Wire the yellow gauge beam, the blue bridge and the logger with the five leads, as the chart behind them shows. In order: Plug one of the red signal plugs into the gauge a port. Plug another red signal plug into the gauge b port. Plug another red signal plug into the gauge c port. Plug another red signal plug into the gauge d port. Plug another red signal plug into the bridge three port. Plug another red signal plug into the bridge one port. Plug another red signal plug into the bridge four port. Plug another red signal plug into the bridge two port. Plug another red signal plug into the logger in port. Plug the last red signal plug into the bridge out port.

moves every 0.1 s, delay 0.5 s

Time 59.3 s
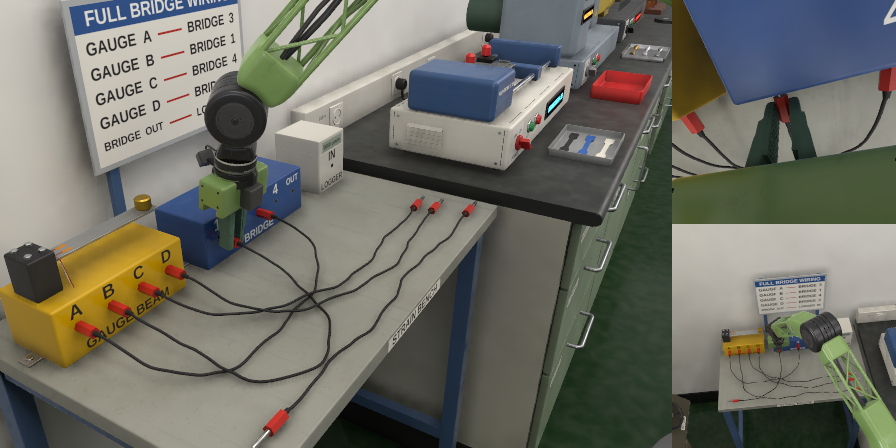C528 R456633464487599508551500586015e551495454

R500500500
R500500500
R501499500501500501500
hold
hold
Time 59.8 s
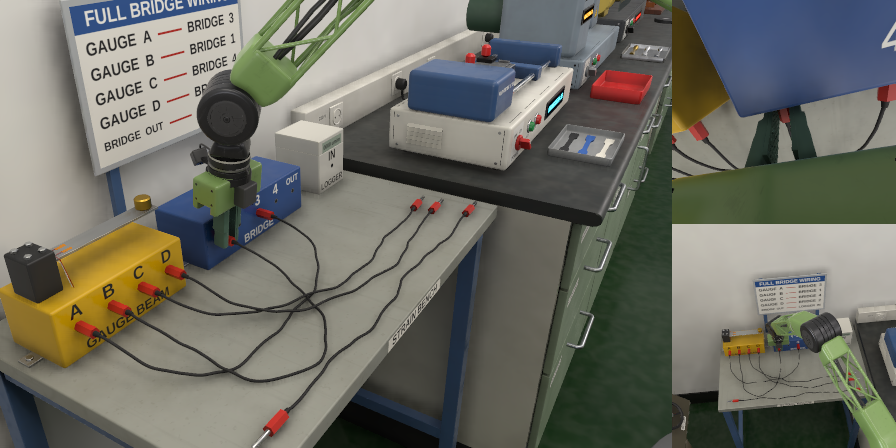C528 R454633465487599508551500586015e551496455

R500500500500500500500
hold
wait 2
R500500500500500500510
R500499500
hold
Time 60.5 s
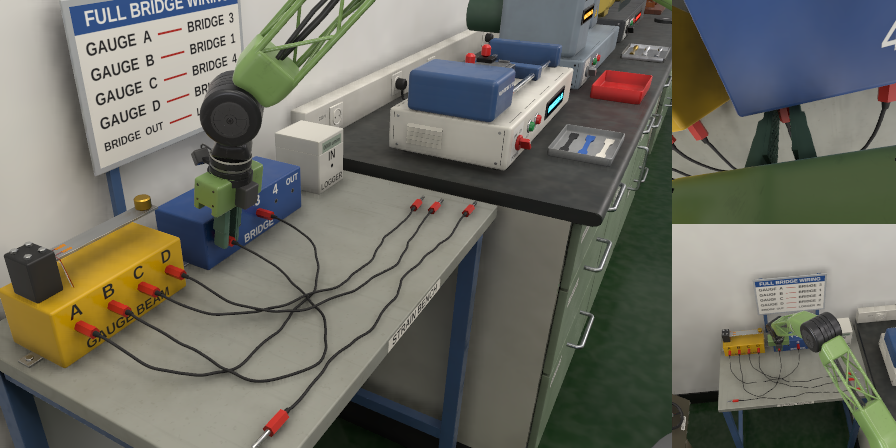C528 R454633465486599508551500586015e551495455

hold
R501500500
R501498500
R502494500500501500500
R506489501500503500500
R515486504500506500500
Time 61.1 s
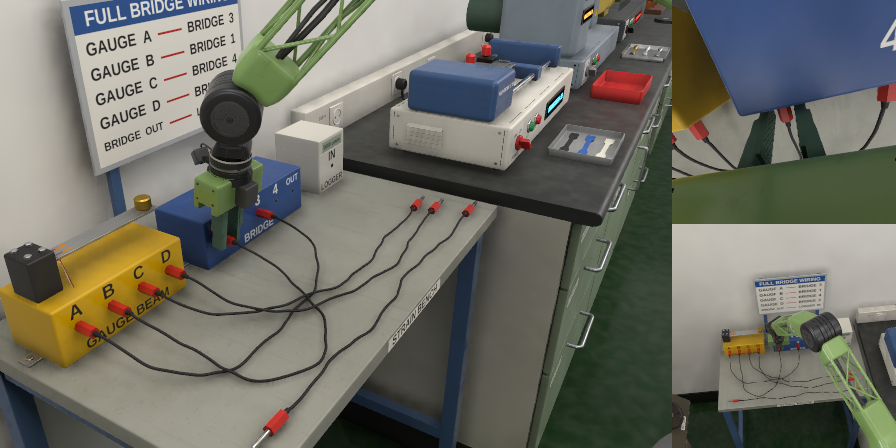C528 R454633465486599508551500586025e551495455

R528485509500512500500
R539487516501518500500
R548491523501523500500
R552496529500526500500
R554499532500527500500
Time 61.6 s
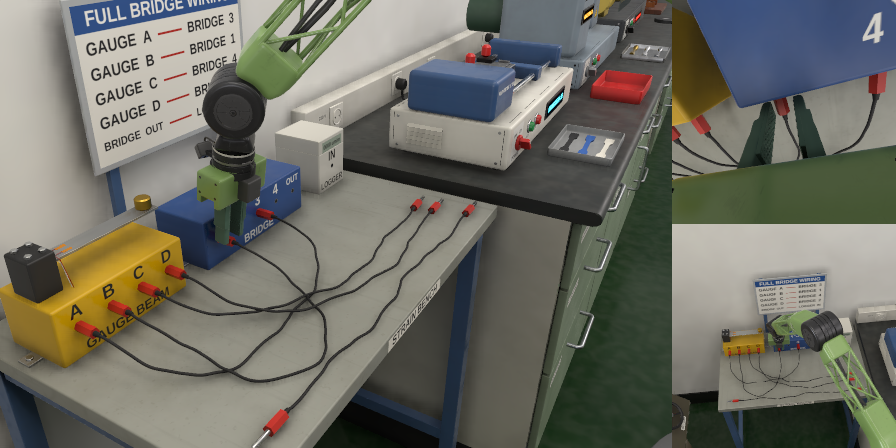C528 R458629466486599509555500583025e554490455

R555501533500527499500
R556501534500527499500
R555501535500527499500
R555502535500528499500
R555502535500528499500
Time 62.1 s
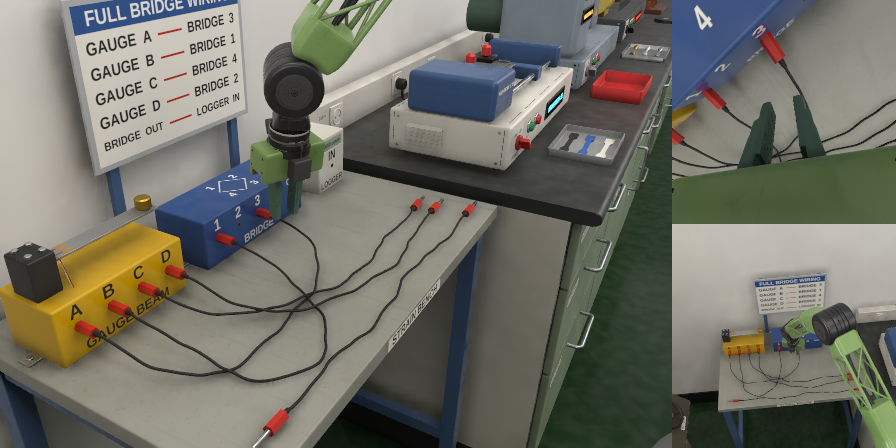C528 R484625479490598515585501552025e564474462

R556501534500527499500
R554502533500526499500
R549505532500525500500
R540509529501521499500
R527514523501514499500
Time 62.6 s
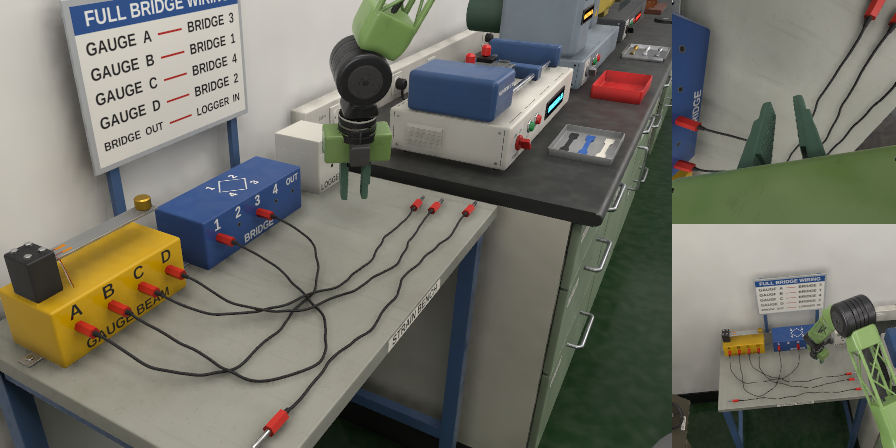C528 R514626498499599517600500502025e574465475

R514516516500508500500
R506512510
R503506505500501499500
hold
R500501500
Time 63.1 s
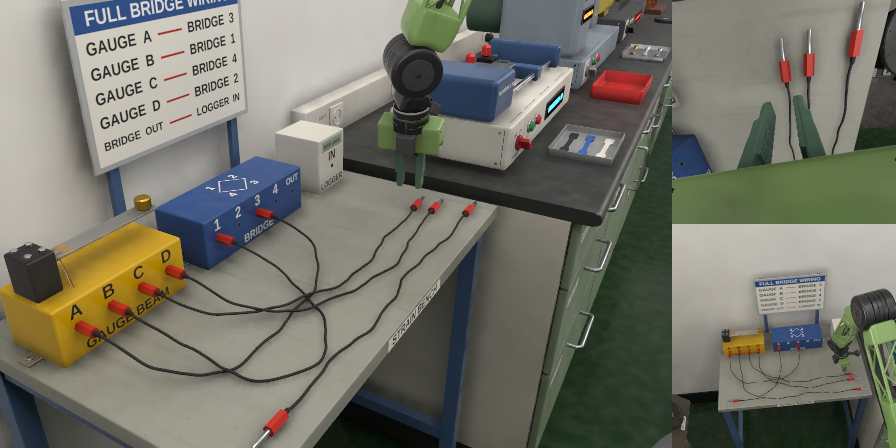C528 R538629514506598516593500462025e580462489

hold
hold
hold
R500506501500501500500
R500512503500502500500
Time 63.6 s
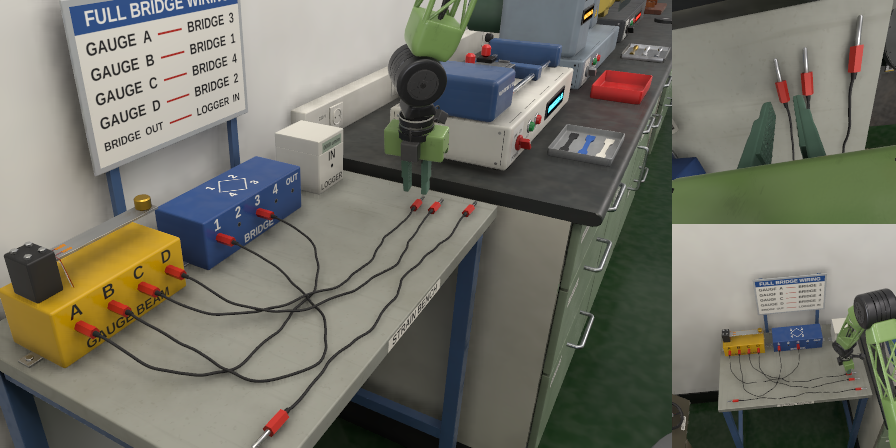C528 R540633517507598516591500459025e578465492

R501516504500502500500
R502517503500502501500
R501516503
R501513502
R501508501
R500505501
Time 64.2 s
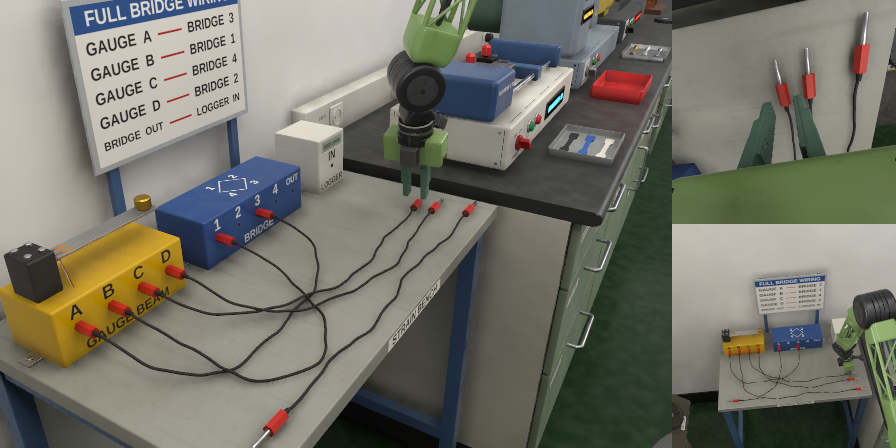C528 R540638518508598515590500457025e576468493

hold
hold
R500501500500500500482
hold
hold
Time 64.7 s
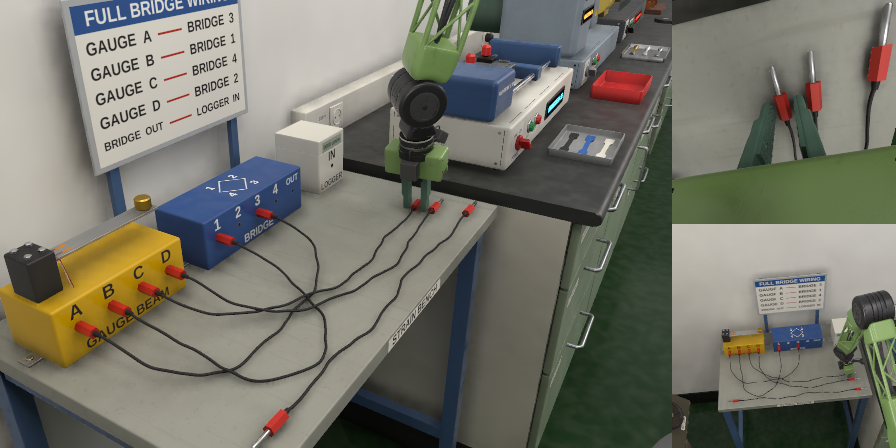C528 R540643519507599515590500456025e573473495

hold
hold
hold
R500499500
R499497500
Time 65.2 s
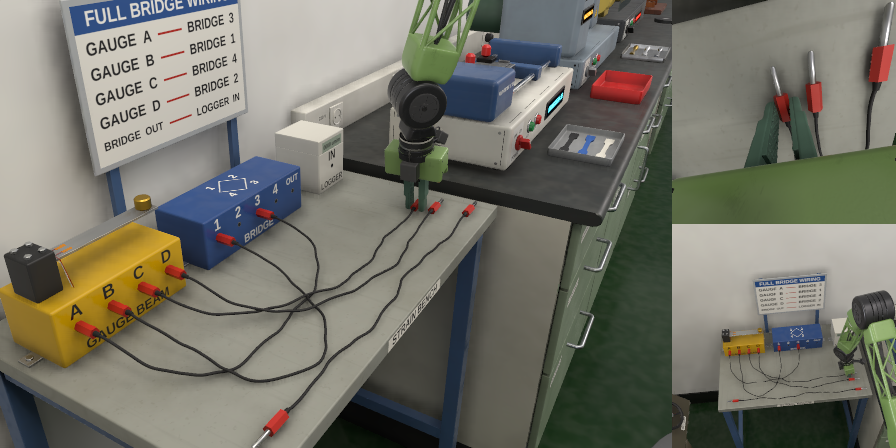C528 R540644519507599515590500456015e573473495

R498492498500497500500
R495484496500493500500
R488477492500487500500
R479473488500480500500
R471473484500474500500
R466476481500470500500
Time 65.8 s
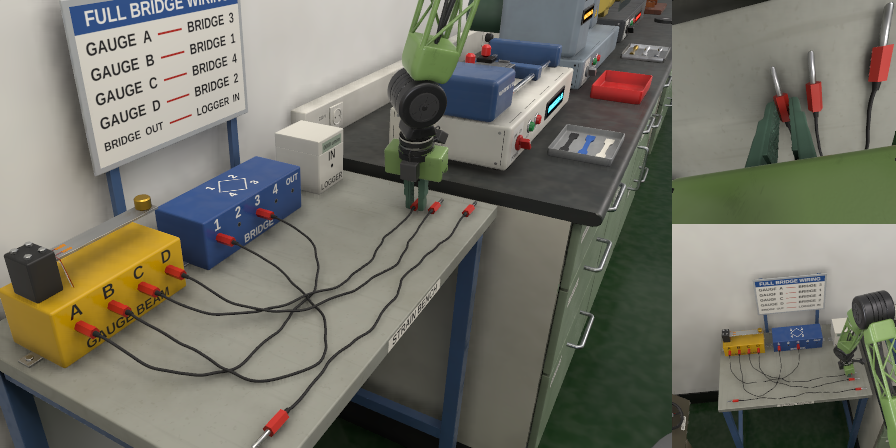C528 R540643519507599515590500457014e574472495

R462485479500469500500
R458493477500469500500
R456500477500469500500
R456502476500469500500
R456502476500469501500
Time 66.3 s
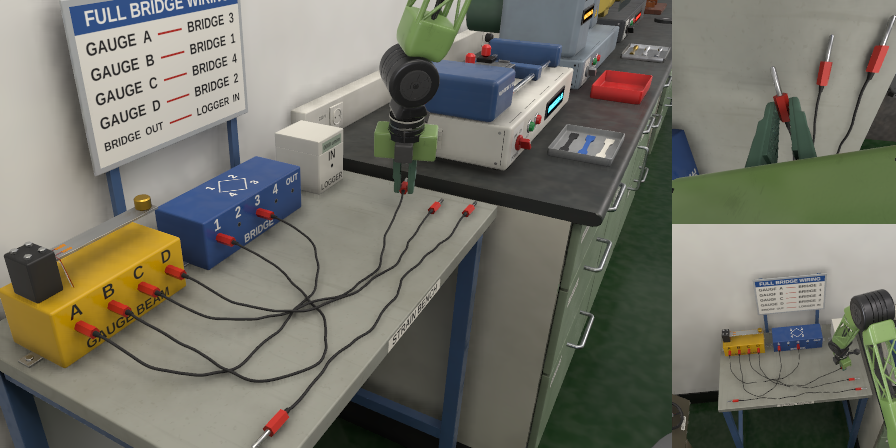C528 R529630513501599517600500491014e578463485

R456503476500469501500
R458504479499471501500
R462505483499474500500
R469508491500480500500
R477511500500487501500
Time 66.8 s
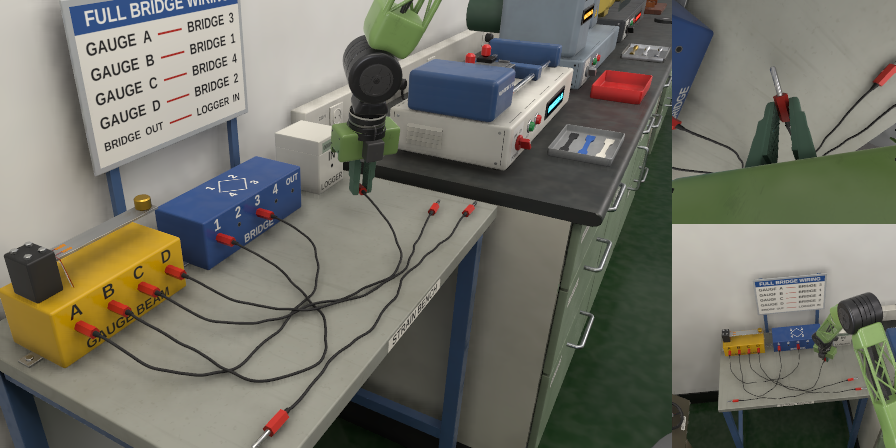C528 R506627500492599515587499549014e571468475

R486511504500492501500
R492507504
R497502502500499500500
hold
hold
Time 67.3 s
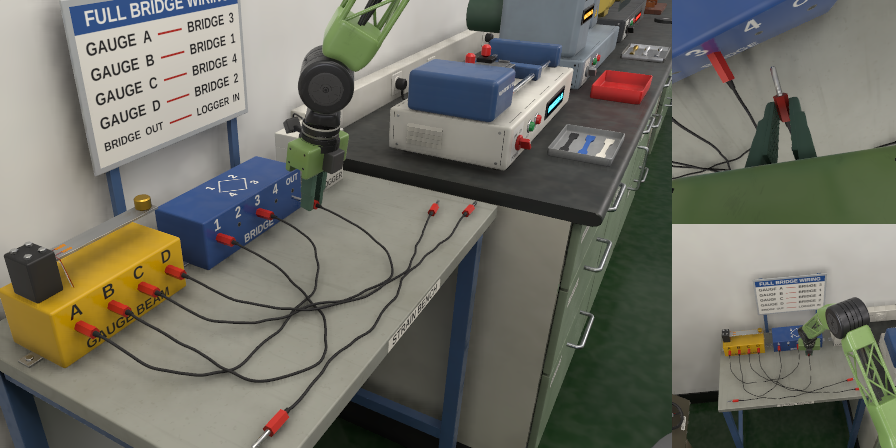C528 R486630491486599510556500583014e564478472

R500500500
hold
hold
R500500504
R500500507
